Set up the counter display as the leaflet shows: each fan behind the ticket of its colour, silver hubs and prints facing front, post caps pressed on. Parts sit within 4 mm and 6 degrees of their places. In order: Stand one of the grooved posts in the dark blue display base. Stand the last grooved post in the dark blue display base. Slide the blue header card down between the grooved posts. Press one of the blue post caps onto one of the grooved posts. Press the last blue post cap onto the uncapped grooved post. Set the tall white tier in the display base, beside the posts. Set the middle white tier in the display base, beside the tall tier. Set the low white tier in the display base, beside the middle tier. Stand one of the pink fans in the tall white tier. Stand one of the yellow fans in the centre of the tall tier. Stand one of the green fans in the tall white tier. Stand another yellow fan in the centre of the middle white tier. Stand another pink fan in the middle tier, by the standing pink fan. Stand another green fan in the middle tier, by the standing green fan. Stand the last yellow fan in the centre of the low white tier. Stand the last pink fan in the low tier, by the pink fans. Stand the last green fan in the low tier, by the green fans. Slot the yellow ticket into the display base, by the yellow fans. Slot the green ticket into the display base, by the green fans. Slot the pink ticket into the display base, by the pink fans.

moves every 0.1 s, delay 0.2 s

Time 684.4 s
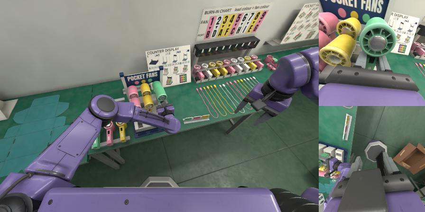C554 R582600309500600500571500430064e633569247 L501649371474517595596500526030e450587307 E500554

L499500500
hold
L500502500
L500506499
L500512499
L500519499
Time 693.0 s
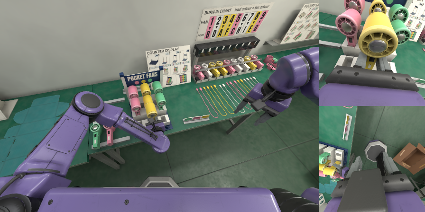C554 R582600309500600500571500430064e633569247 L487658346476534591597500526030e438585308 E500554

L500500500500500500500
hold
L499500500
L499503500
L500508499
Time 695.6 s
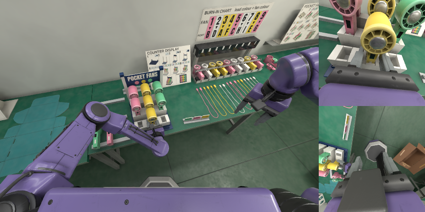C554 R582600309500600500571500430064e633569247 L488670342476535591597500525046e441594306 E500554

L476489453483499496500
L459490452475499494500
L445491456469499492500
L436491462465499491500
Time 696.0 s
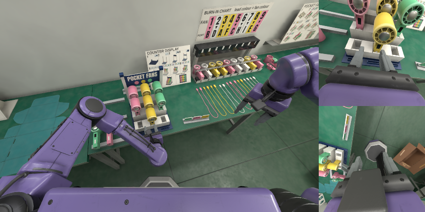C554 R582600309500600500571500430064e633569247 L481666326478551583597500526046e431588308 E500554

L433490473463499490500
L432491483462500490500
L432493493462500490500
L432495503461500489500
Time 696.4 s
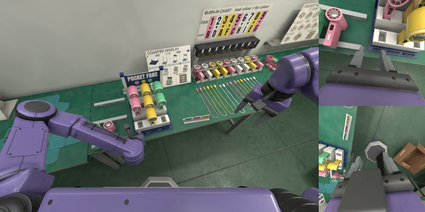C554 R582600309500600500571500430064e634569247 L462664316484580558597501526046e402584298 E500554

L433498512462499489500
L435502520463499488500
L442507523467499489500e494499488
L454513523474499491500e504503507
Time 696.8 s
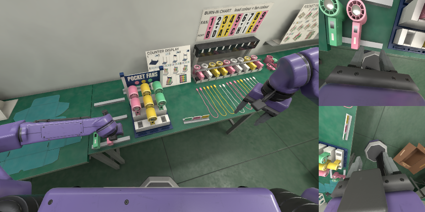C554 R582600309500600500571500430064e633569247 L438663317494599516597502526046e375577273 E500554

L468517516482499494500e508507514
L483517509490500497500
L492512503
L498507501
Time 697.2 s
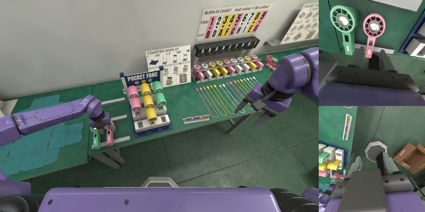C554 R582600309500600500571500430064e634569247 L423667324504599485596500526046e374576271 E500554

hold
hold
L500500500
hold
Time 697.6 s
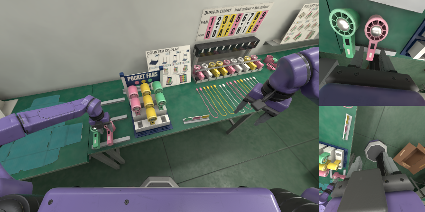C554 R582600309500600500571500430064e633569247 L422670325505598483597500526046e375578273 E500554

L500501500
L500506499
L501512499
L501520499
L500525500
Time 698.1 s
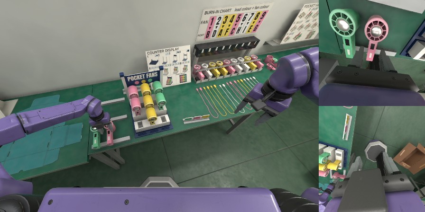C554 R582600309500600500571500430064e633569247 L422670324505598483597500526046e375578273 E500554

L500528500
L500526500
L500522500
L500515500
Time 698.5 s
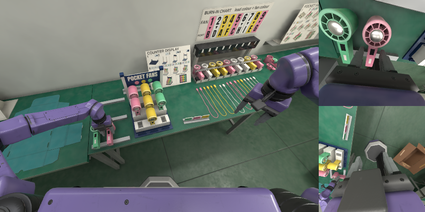C554 R582600309500600500571500430064e633569247 L422678324505598483597500526046e377581275 E500554

hold
hold
L500500500
hold
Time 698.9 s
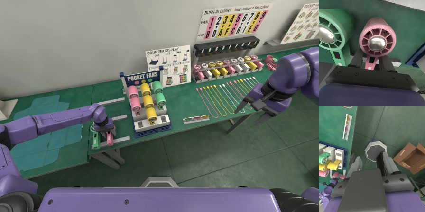C554 R582600309500600500571500430064e633569247 L422685324505598483597500526046e379583277 E500554

hold
L500500500500500500460
L500500500500500500460
L500500500500500500466
hold
L500498500
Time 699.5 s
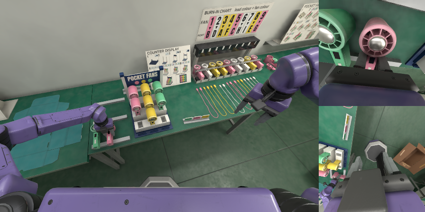C554 R582600309500600500571500430064e633569247 L422685324505598483597500526030e379583277 E500554

L500494500
L501485501502500501500
L505473501505500502500
L512461503511500503500
L522451505519500505500
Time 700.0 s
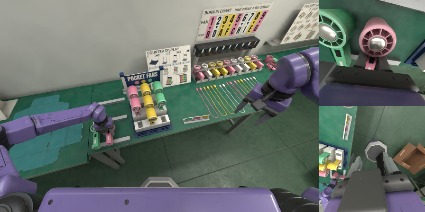C554 R582600309500600500571500430064e633569247 L422681324504599485597500526030e378581275 E500554

L531447507528500508500
L539447508534500510500
L543453508538500510500
L545460508539500510500e512498519
